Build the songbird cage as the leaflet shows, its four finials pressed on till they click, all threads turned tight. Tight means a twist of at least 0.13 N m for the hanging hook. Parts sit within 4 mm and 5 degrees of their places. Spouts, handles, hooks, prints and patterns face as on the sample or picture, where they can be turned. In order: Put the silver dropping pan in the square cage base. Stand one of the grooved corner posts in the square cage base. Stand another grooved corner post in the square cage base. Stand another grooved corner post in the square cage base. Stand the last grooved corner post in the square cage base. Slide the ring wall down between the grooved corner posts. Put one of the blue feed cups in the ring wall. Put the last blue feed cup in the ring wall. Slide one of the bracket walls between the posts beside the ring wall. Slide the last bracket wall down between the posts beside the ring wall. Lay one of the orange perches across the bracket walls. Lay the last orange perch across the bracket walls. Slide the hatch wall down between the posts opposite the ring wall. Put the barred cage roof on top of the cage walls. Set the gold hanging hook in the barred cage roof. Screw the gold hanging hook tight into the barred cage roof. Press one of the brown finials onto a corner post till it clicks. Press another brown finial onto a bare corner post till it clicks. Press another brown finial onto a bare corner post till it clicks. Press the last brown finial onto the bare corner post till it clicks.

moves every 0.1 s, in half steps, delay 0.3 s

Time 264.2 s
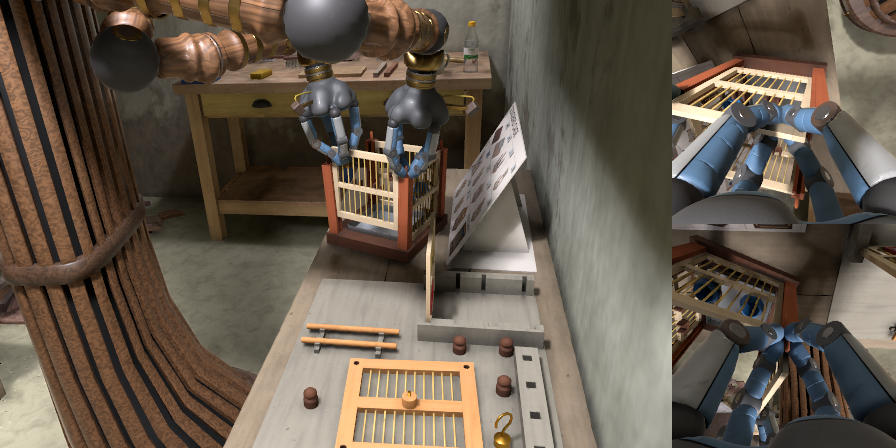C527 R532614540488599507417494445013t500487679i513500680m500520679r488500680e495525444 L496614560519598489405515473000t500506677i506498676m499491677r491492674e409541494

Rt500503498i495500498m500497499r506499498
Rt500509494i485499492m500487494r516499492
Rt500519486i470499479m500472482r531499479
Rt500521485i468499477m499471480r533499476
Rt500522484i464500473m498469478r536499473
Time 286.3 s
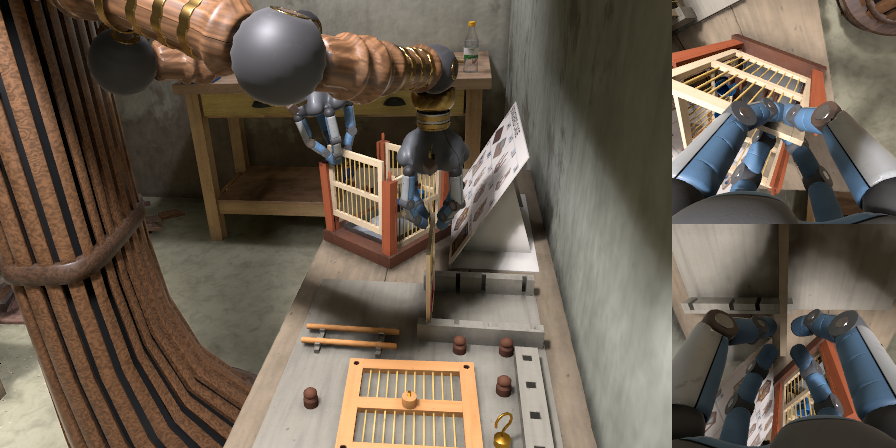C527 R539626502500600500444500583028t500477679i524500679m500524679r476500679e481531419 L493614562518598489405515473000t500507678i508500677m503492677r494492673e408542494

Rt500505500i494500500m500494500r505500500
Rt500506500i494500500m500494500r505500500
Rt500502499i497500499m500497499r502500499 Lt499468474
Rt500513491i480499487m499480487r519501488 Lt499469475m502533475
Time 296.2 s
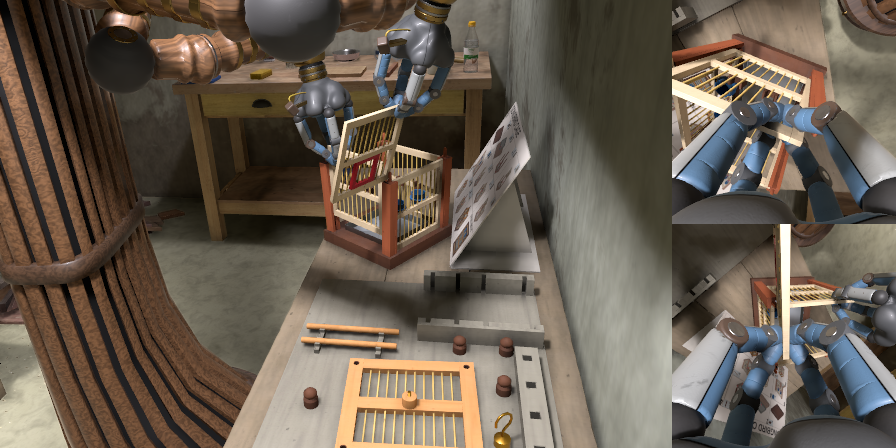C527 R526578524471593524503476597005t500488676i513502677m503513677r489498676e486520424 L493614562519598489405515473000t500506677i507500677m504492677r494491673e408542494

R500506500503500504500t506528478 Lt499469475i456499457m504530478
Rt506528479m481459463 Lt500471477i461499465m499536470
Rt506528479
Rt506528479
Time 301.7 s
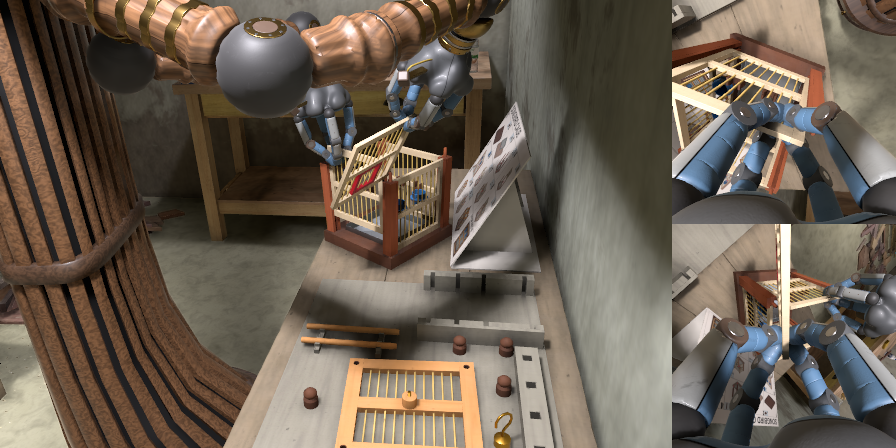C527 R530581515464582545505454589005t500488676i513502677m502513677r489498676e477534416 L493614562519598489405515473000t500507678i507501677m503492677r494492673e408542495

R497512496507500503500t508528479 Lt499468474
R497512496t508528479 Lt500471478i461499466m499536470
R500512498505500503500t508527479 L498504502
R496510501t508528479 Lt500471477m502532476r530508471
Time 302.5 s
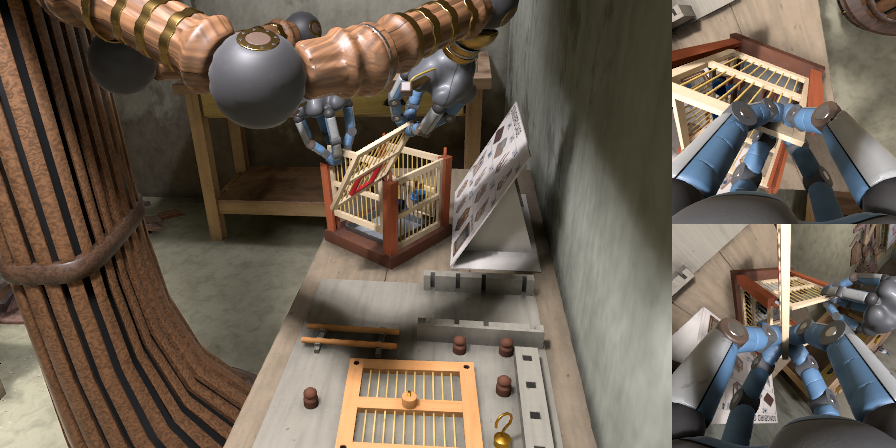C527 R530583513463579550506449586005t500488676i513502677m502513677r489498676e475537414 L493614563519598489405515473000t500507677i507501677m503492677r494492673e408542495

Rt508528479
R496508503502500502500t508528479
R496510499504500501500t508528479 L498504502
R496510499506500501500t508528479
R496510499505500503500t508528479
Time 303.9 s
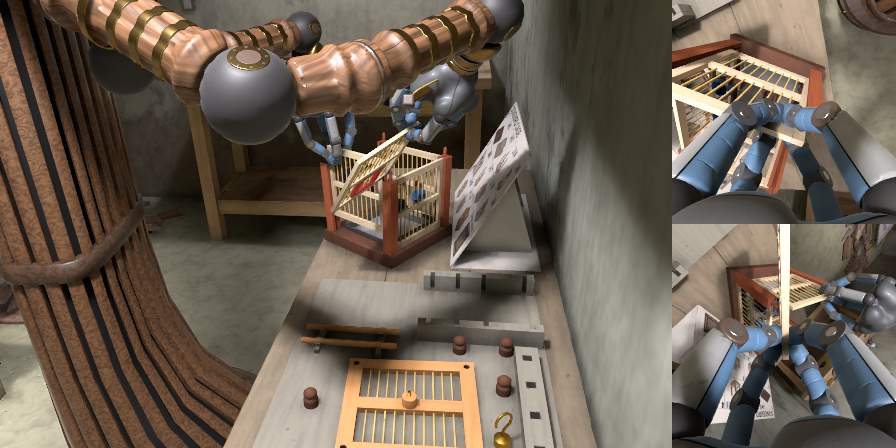C527 R531584511463575555507444582005t500488676i513502677m502513677r489498676e472540413 L493614563519598489405515473000t500507677i507501677m503492677r494492673e408542495

R487490527481500495500t508528479e522466510 Lt499469474
R489490529483500495500t508528479e522464510 Lt499469475
R489490529483502495500t508528479 L500504500t500471478i461500466m499536470
R489490527483502497500t508528479
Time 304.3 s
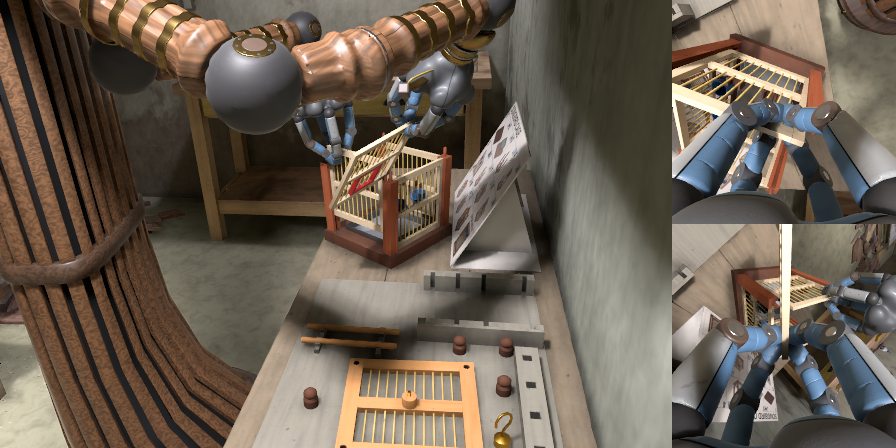C527 R530582514465581547506452587005t500488676i513502677m502513677r489498676e475535414 L493614563519598489405515473000t500506677i507500676m503492677r494492673e408542495

R489490527483502497500t508528479
R489490527483500495500t508528479
R491488526483500495500t508528479 Lt500470477
R491488526483502495500t508528479
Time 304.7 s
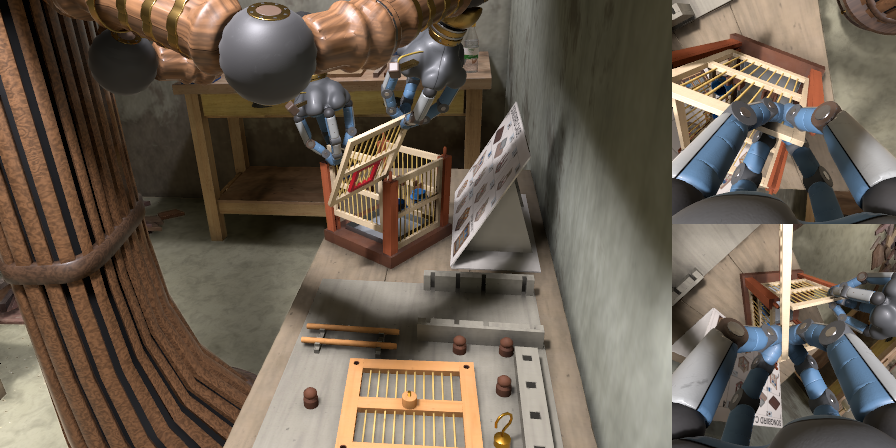C527 R528580519469587537506463593005t500488676i513502677m502513677r489498676e480529417 L493614563519598489405515473000t500507678i507501677m503493676r494492673e408542495

R491490526483502495500t508528479
R491490526483502497500t508528479
R491490526483502497500t508528479 Lt499468474i456499457m504529478
R492492522487500496500t508528479 Lt500470477i461499466m502531477r531508472
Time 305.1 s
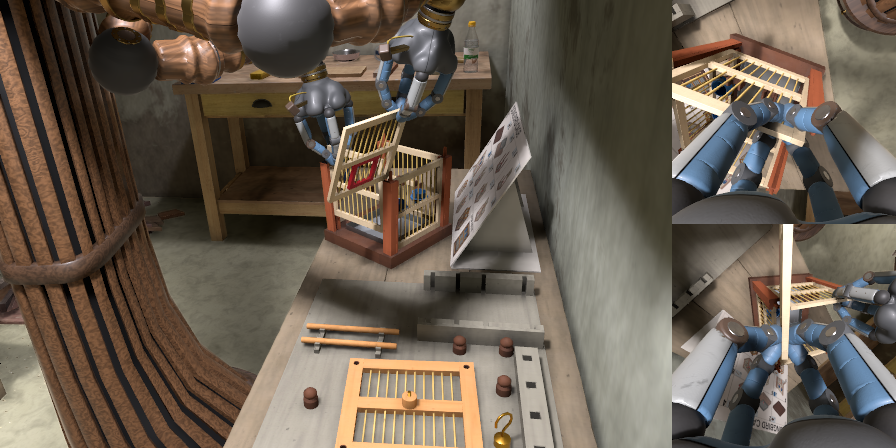C527 R527578524473593526506475597005t500488676i513502677m502513677r489498676e485522422 L493614563519598489405515473000t500507678i507501677m503493676r494492673e408542495

R494496511493500497500t508528478 Lm499536470r530508474
R497498505t508528478 Lt499468474i456499457m504530478
Rt508528478 Lt499468474
Rt508528479 Lt500471477i461499466m499536470
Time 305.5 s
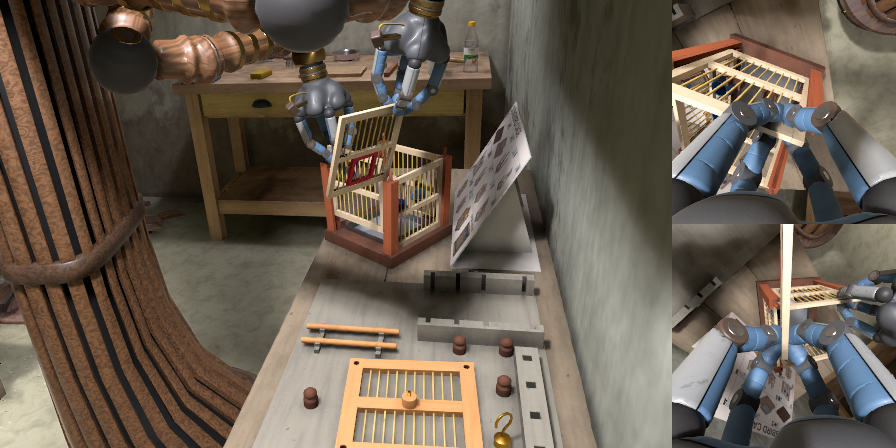C527 R525577527475595517506484599005t500488676i513502677m502513677r489498676e489518427 L493614563519598489405515473000t500507678i507501677m503493676r494492673e408542495

Rt508528479
Rt508528479
R497500505t508528478 Lt499469475i458499459m504529479r530508473
Rt508528479r534522471 Lt500470477i461499466m502531477r531508472
Rt508528479 Lm499536470r530508473
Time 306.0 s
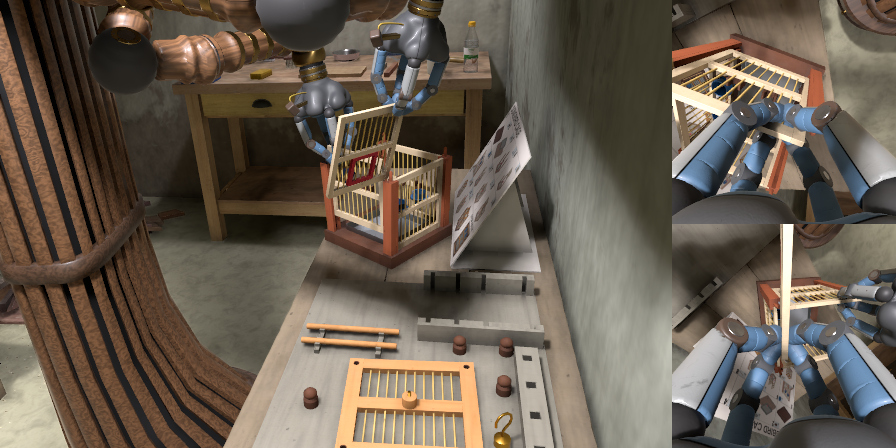C527 R526577527475595517506484598005t500488676i513502677m502513677r489498676e489518427 L493614563519598489405515473000t500507678i507501677m503493676r494492673e408542495

R498500502t508528479 Lr530508474
Rt508528479
Rt508528479
Rt508528479
R496500503t508528479 Lt499469475i458499460m504529480r530508473
R496502503t508528479 Lt500470477i461499465m499536470
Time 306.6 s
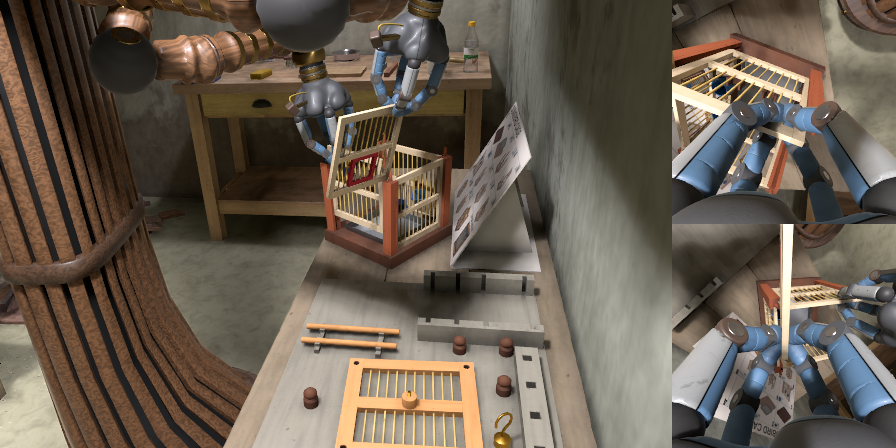C527 R526578527475595517506484599005t500488676i513502677m502513677r489498676e489518427 L493614563519598489405515473000t500507678i507501676m503493677r494492673e408542495

R498504502t508528479e503496504 Lr530508474
R498506502t508528479 Lt499468474i457499457m504530478
R496498503t508528479 L498500502500500500500t500470477i461499466m499536470
Rt508528479 Lt499468474i457499457m504530478
Rt508528479 Lt500470477i461499466m499536470
Rt508528479 Lm502531476r531508472
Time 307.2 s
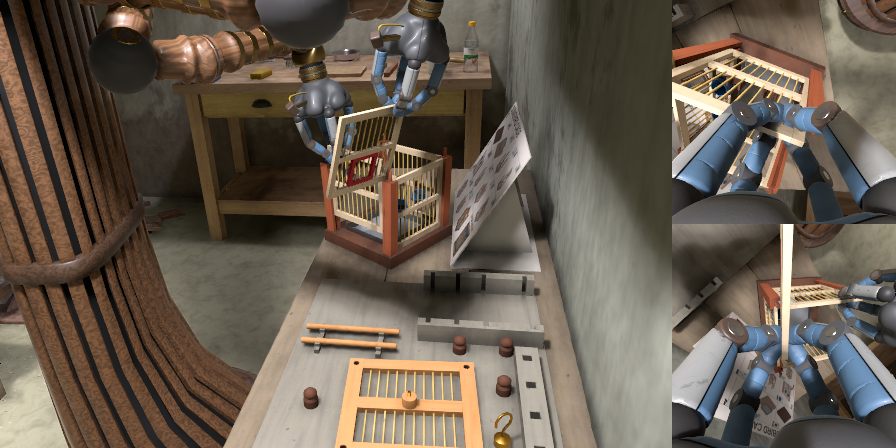C527 R526578527475595517506484598005t500488676i513502677m502513677r489498676e489517427 L493614563518598490405515473000t500507678i507501676m503493677r494492673e408542495

Rt508528479 Lt499469475i458499460m504529479r530508473
Rt508528479 Lt500470477i461499466m499536470r530508474
R500500502500500502500t508528479e501510506
R506502497503500506500t508528479
R509504492507500507500t508528479
R508504490507500507500t508528479
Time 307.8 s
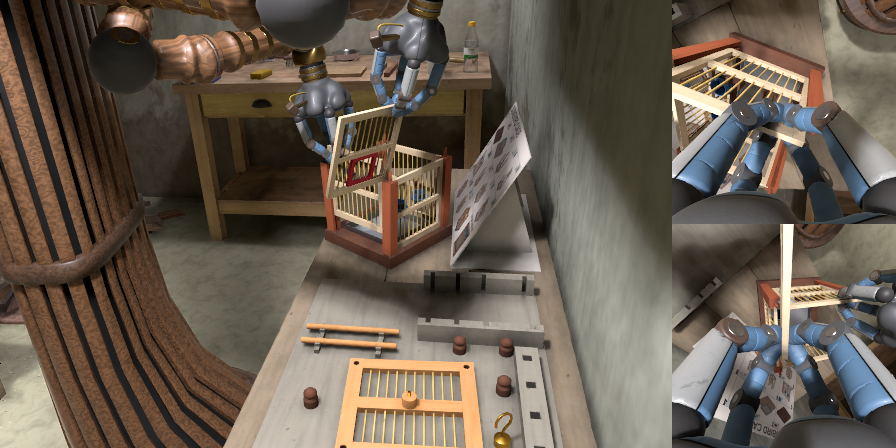C527 R526578527475595517506484598005t500488676i513502677m502513677r489498676e489518427 L493614563518598490405515473000t500507678i507501676m503493677r494492673e408542495

R508506488507500507500t508528479
R508506490508500509500t508528479 Lm502531477r531508472
R507506493507500507500t508528479 Lm499536470r530508474
Rt508528479
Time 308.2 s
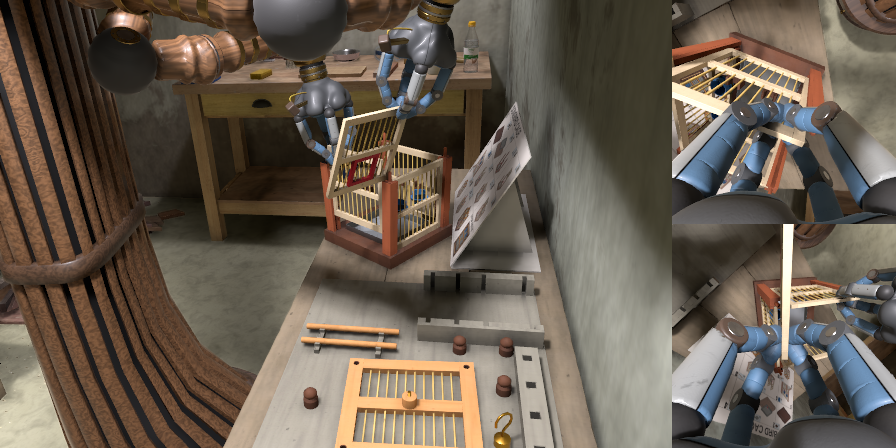C527 R528579525470593522507479597005t500488676i513502677m502513677r489498676e487521426 L493614563518598490405515473000t500507678i507501676m503493677r494492673e408542495

Rt508528479 Lt499468474i456499457m503529478
Rt508528479 Lt500470477i461499466m502531477r531508472
Rt508528479 Lt499469475i458499460m504529480r530508473
R498502502500500502500t508528479 Lt499468474i457499457m503530478
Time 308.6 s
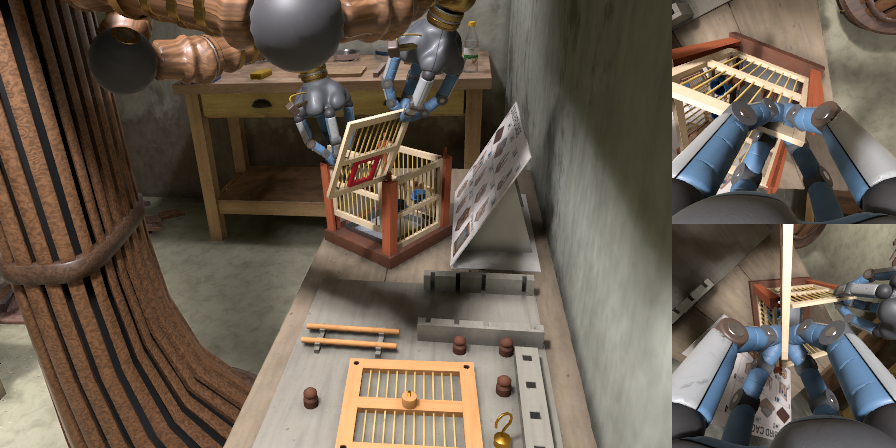C527 R529579524467591526508476597005t500488676i513502677m502513677r489498676e487523425 L493614563518598490405515473000t500507678i507501676m503493677r494492673e408542495

R502502498503500504500t508528479 Lt500470477i461499466m499536470r530508474
R503504495503500504500t508528479 Lt499468474i457499458m503530478
R505506495503500504500t508527479 Lt500470477i461499466m499536470
R505506495503500504500t508527479 L498500502
R504506497503500504500t508527479
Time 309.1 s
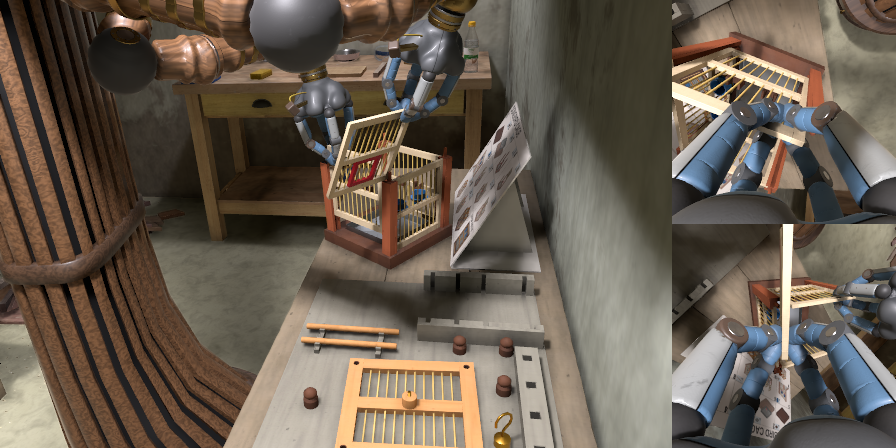C527 R529580523466590527508474596005t500488676i513502677m502513677r489498676e486524425 L493614563518598490405515473000t500507678i507501676m503493677r494492673e408542495

R500504500t508527479
Rt508527479 Lt499468474i456499457m503529478
Rt508527479 Lt499468474
Rt508527479 Lt500470477i461499466m499536470
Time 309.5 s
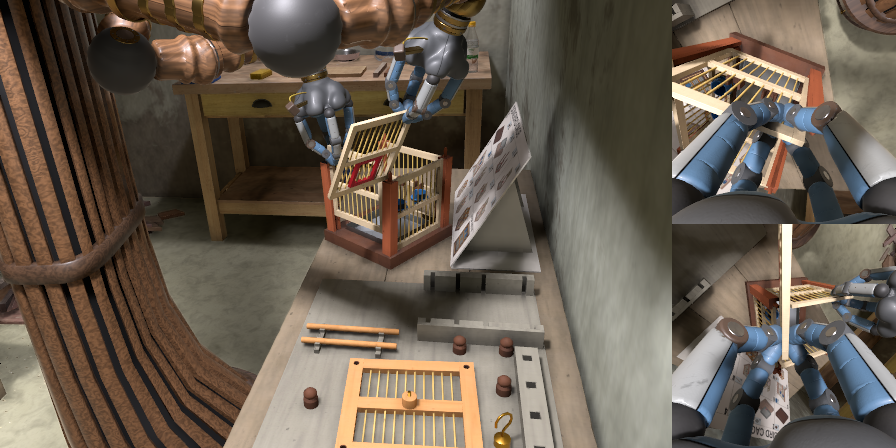C527 R530580522464589529508472596005t500488676i513502677m502513677r489498676e486525425 L493614563518598490405515473000t500507678i507501677m503493677r494492673e408542495

R497504496502502500500t508527479 Lt499468474i457499457m503530478
R497504494504502499500t508527479 Lt500470477i461499466m499536470
R497504493504502499500t508527479
R497506494504502499500t508527479
R495506495504504499500t508527479
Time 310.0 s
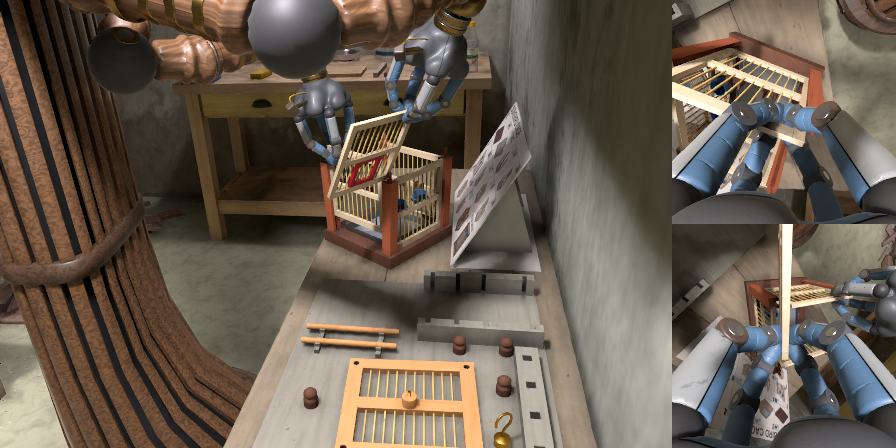C527 R530580522464589530509471595005t500488676i513502677m502513677r489498676e485526424 L493614563518598490405515473000t500507678i507501676m503493677r494492673e408542495

R495506493t508527479
R497504496502502500500t508527479
Rt508527479
Rt508527479
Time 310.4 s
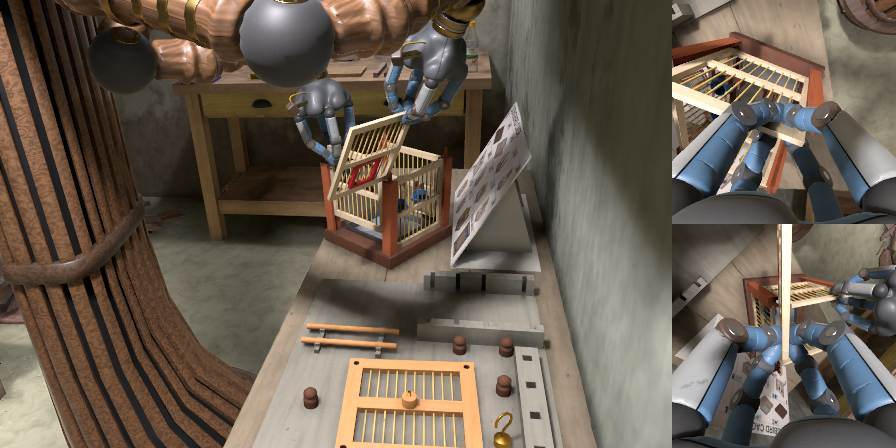C527 R529580521466588533510468594005t500488676i513502677m502513677r489498676e483528421 L493614563518598490405515473000t500507678i507501677m503493677r494492673e408542495

Rt508527479
R498504498t508527479 Lt499468474i456499457m503529478
R497504496t508527479 Lt500470477i461499466m499536470
R497506494502502500500t508527479
R495506495504502499500t508527479
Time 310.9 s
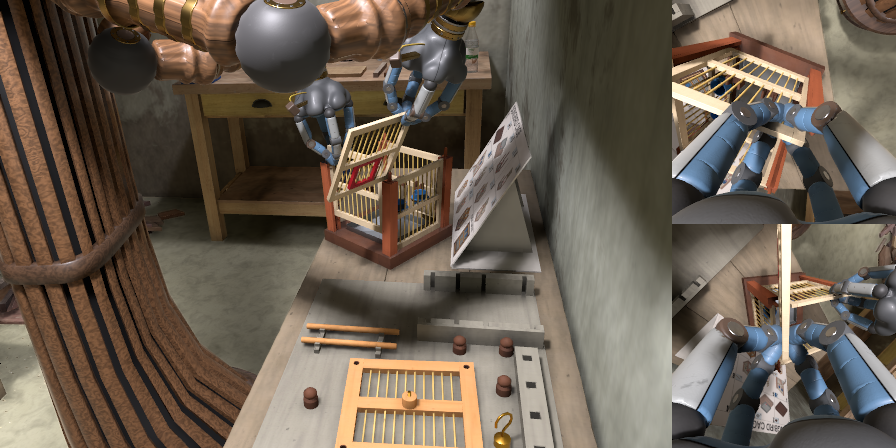C527 R529580521466588534510467594005t500488676i513502677m502513677r489498676e483528421 L493614563518598490405515473000t500507678i507501676m504493677r494492673e408542495

R495506493504504499500t508527479
R497506493504504499500t508527479
R497506494504502499500t508527479 Lt499468474i456499457m503529478
R497506496502502500500t508527480 Li458499459m504528479r530508472
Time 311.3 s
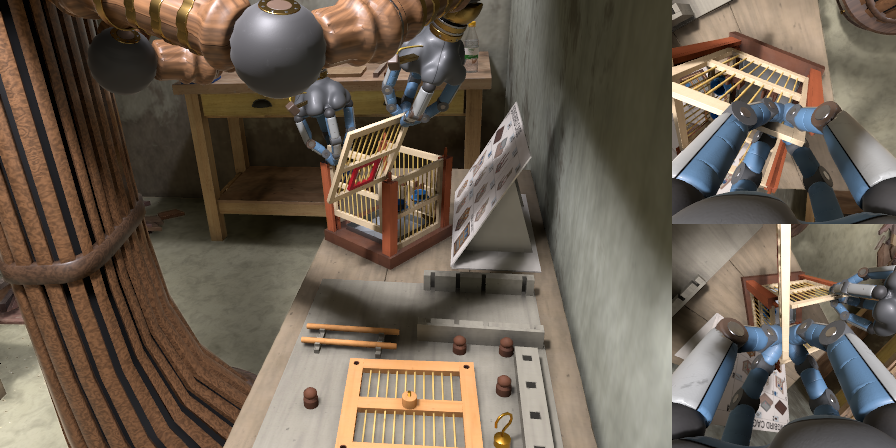C527 R529580520467587537511465593005t500488676i513502677m502513677r489498676e481530419 L493614563518598490405515473000t500507678i507501677m504493677r494492673e408542495

Rt508527480 Lt499468474i457499457m503529478r530508473
Rt508527480 Lt500471477i461499466m498536470r530508474
Rt508527480
Rt508527480e500498498 Lm502531476r531508472
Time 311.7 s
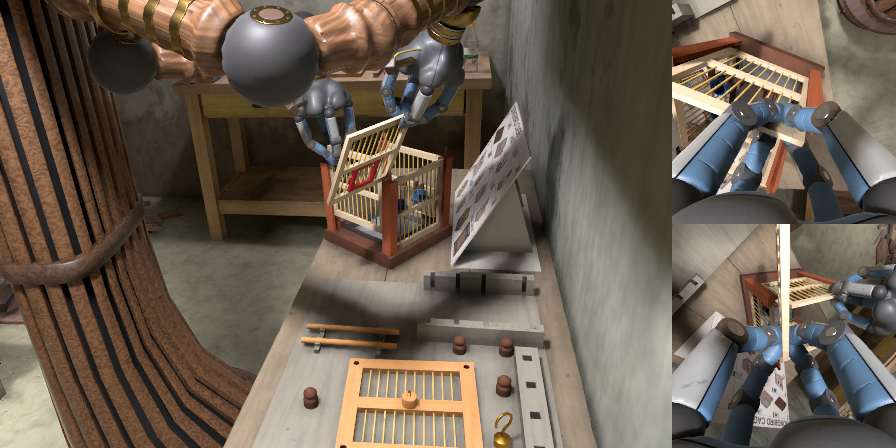C527 R528581519468587539512463592005t500488676i513502677m502513677r489498676e479531417 L493614563518598490405515473000t500507678i507501676m503493677r494492673e408542495

R497506496502502500500t508527480 Lt499469475i458499459m504528479
R495506495t508527480 Lt500470477i461499466m498536470r530508474
R495506495504504499500t508527480
R495506495504504499500t508527480 Lt499469475i458499460m504529479r530508473
R495508493504504499500t508527480 Lt500470477i461499466m498536470r530508474
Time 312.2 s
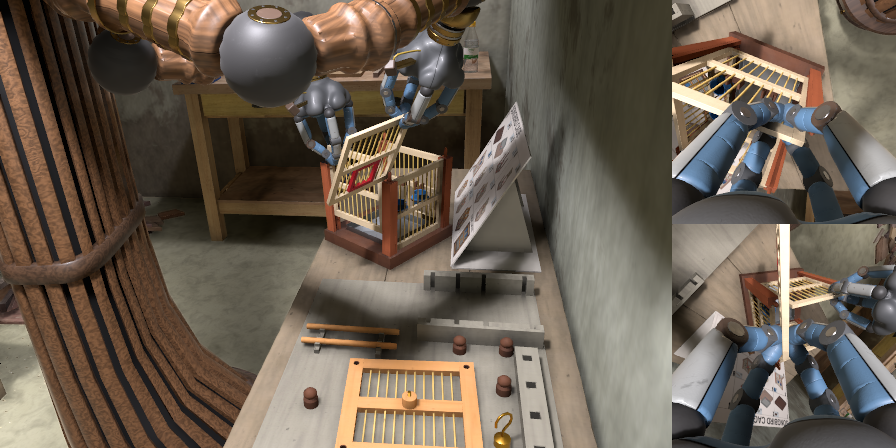C527 R528581518469586540512461591005t500488676i513502677m502513677r489498676e478531416 L493614563518598490405515473000t500507678i507501677m504493677r494492673e408542495

R495508495504504499500t508527480
Rt508527480 Lt499468474i457499457m503529478
R496504503t508527479 Lt500470477i461499466m498536470
Rt508527479
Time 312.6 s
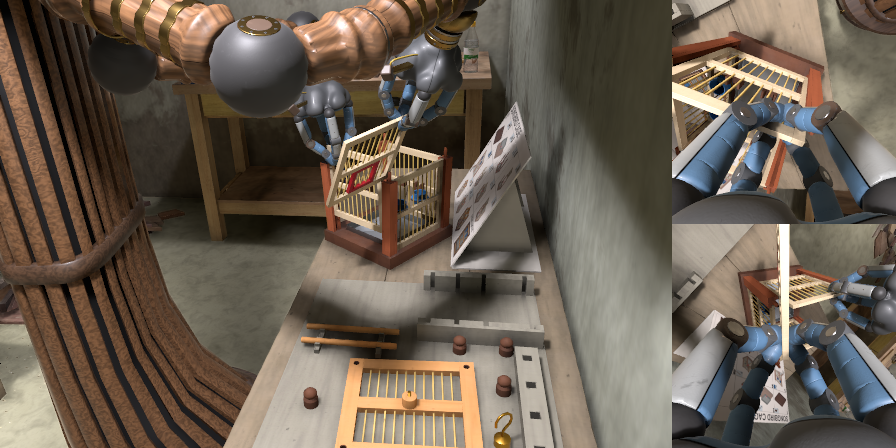C527 R527581517471585544513458590005t500488676i513502677m502513677r489498676e475534413 L493614563518598490405515473000t500507678i507501677m504493677r494492673e408542495

Rt508527479 Lt499468474i457499458m503529478
Rt508527479 Lt500470477i461499466m499536470
R500504502500502502500t508527479 Lm502531476r531508471
R502506500503502504500t508527479 Lm499536470r530508474
R502508500t508527480
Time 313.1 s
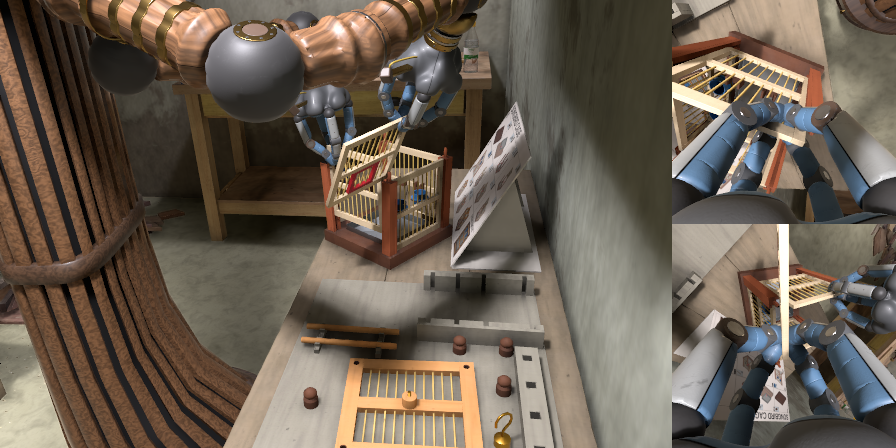C527 R527581517471585544513458590005t500488676i513502677m502513677r489498676e475534413 L493614563518598490405515473000t500507678i507501676m503493677r494492673e408542495

R500508498503500504500t508527480
Rt508527480 Lm502531477r531507472
R498506502t508527480 Lm499536470r530508474
Rt508527480 Lt499468474i457499457m503529478
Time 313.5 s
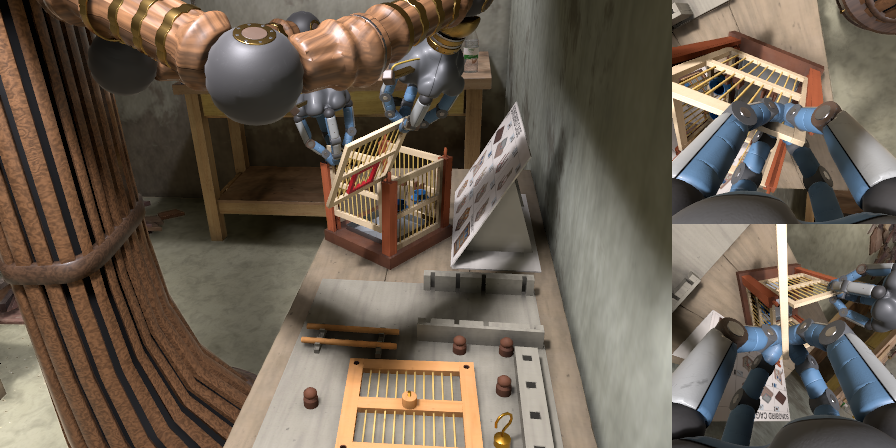C527 R528582516469583546514456589006t500488676i513502677m503513677r489498676e475535413 L493614563518598490405515473000t500507678i507501676m503493677r494492673e408542495

Rt508527480 Lt500470477i461499466m498536470
Rt508527480
R498506502500502502500t508527480 Lm502531476r531508471
R500508500501502504500t508527480 Lm499536470r530508474
R502508500501502504500t508527480 Lt499468474i457499458m503529479
R502508500503502504500t508527480 Lt499468474
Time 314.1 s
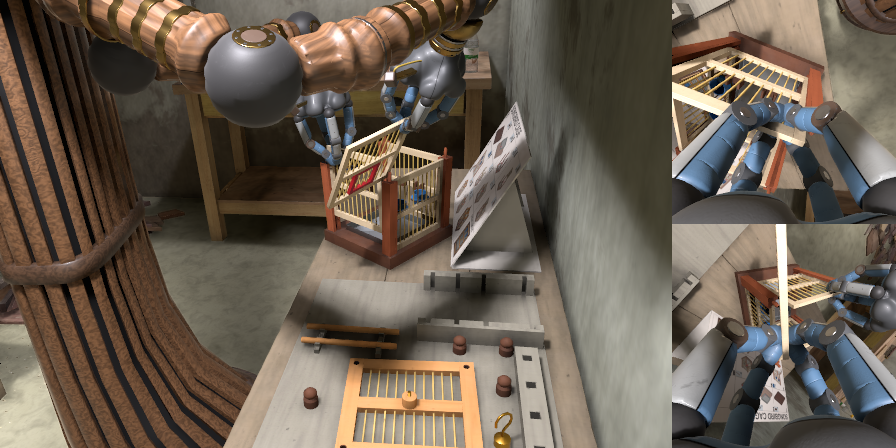C527 R528582516469583547514455588006t500488676i513502677m503513677r489498676e474536413 L493614563518598490405515473000t500507678i507501676m503493677r494492673e408542495

Rt508527480 Lt500470477i461499466m499536470
R498508502t508527480
Rt508527480 Lt499469475i458499460m504528479r531508473
Rt508527480 Lt500470477i461499466m499536470r530508474
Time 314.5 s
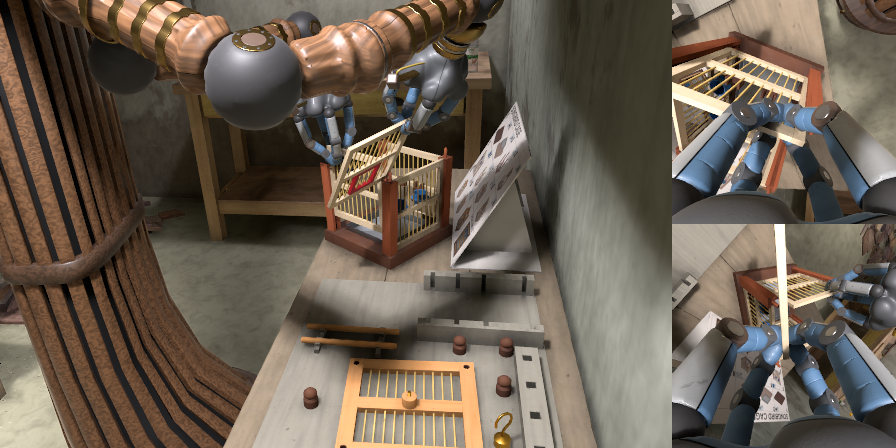C527 R529582515467581548515454587006t500488676i513502677m503513677r490499676e474537413 L493614563518598490405515473000t500507678i507501676m503493677r494492673e408542495

Rt508527480
R500508502500502502500t508527480r533521472
R502510500501502504500t508527480 Lm502531476r531507471
R502510500501502506500t508527480 Lt499468474i457499458m503529479r530508474
R500510500503502506500t508527480 Lt500470477i461499466m499536470
Rt508527480
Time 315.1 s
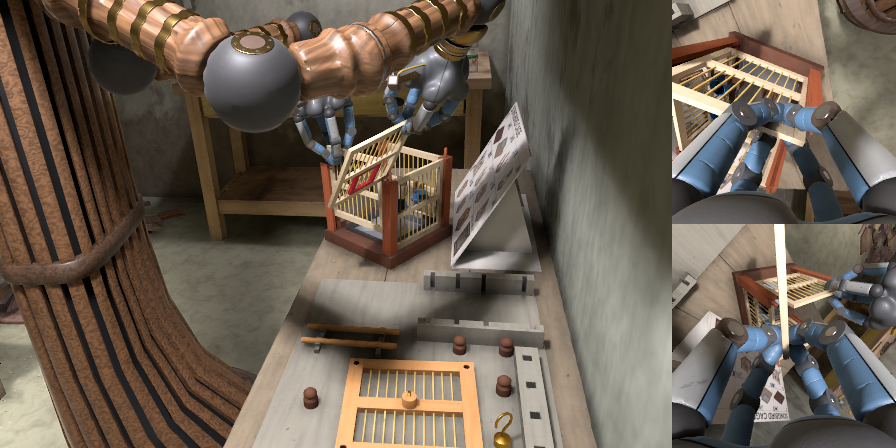C527 R529583515467580549515453587005t500488676i513502677m503513677r489499676e474537413 L493614563518598490405515473000t500507678i507501676m503493677r494492673e408542495

Rt508527480
R497506505t508527480
Rt508527480 Lm502531476r531507471
Rt508527480 Lm498536470r530508474
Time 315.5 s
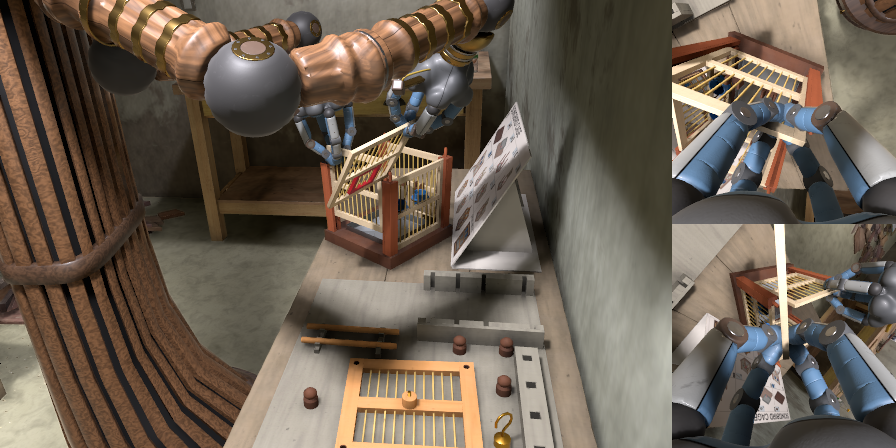C527 R530583514465579551517452586006t500488676i513502677m503513677r489499676e474538414 L493614563518598490405515473000t500507678i507501677m503493677r494492673e408542495

R497508505t508527480
R498508502501500504500t508527480
R500510502t508527480
R500510502503502504500t508527480
R498510502t508527480
Rt508527480
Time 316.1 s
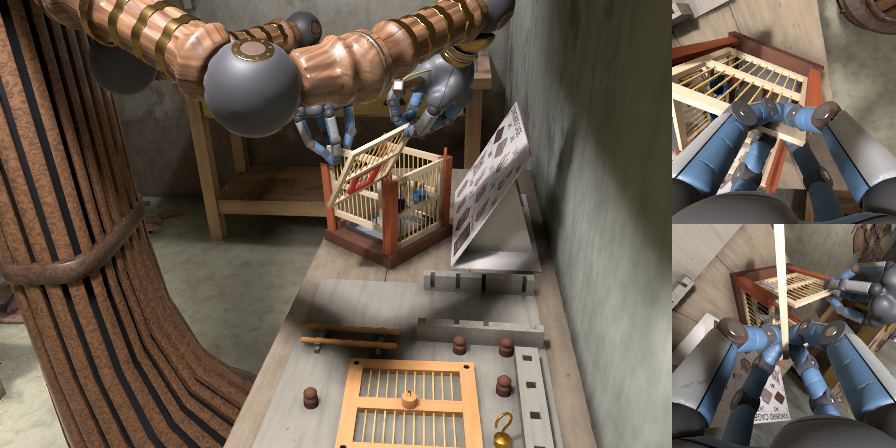C527 R530584514464578551517451586006t500488676i513502677m503513677r490499676e474539414 L493614563518598490405515473000t500507678i507501677m503493677r494492673e408542495

Rt508527480
Rt508527480
Rt508527480
R497508505498502502500t508527480
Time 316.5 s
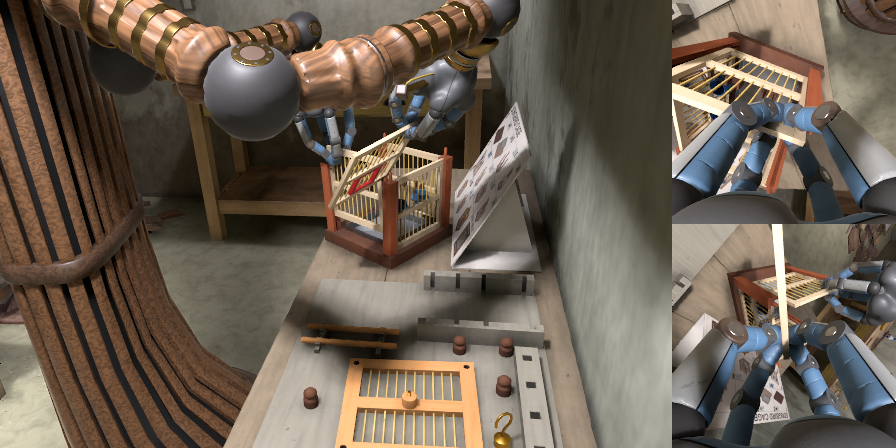C527 R531584513464577553517450585006t500488676i513502677m503513677r490499676e473540414 L493614563518598490405515473000t500507678i507501677m503493677r494492673e408542495

R498510502501502504500t508527480e503500504
R500512500501502506500t508527480
R500512500501502506500t508527480
Rt508527480
Rt508527480
R497508505t508527480
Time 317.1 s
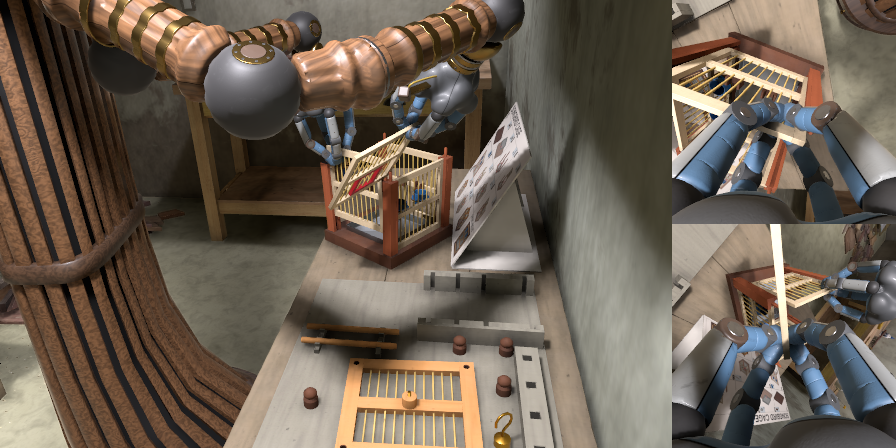C527 R531585513462575554519449584006t500488676i513502677m504513677r490499676e474540414 L493614563518598490405515473000t500507678i507501677m503493677r494492673e408542495

Rt508527480
Rt508527480
R497508505500500502500t508527480
R498510502501500504500t508527480r532521473
R500512500501502504500t508527480 Lm502531476r531507471
R500512500501502504500t508527480 Lm499536470r530508474
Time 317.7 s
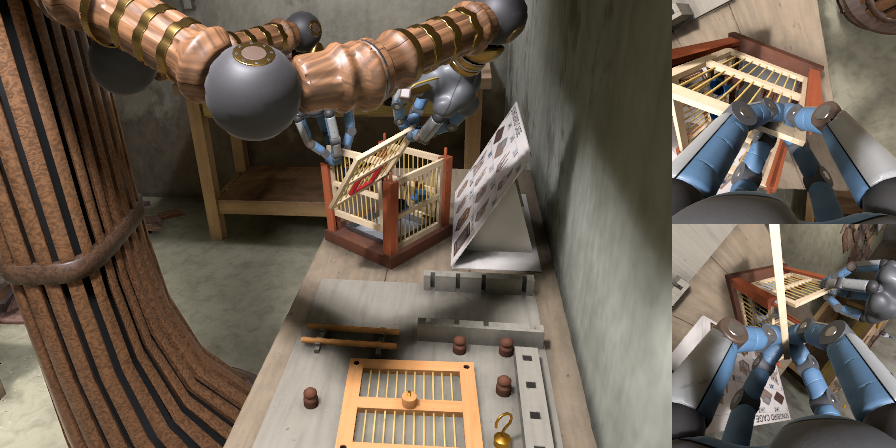C527 R531585512461574555518448583006t500488676i513502677m504513677r490499676e474540415 L493614563518598490405515473000t500507678i507501677m503493677r494492673e408542495

R498512502501502504500t508527480
Rt508527480
R497508507t508527480i460479464
Rt508527480
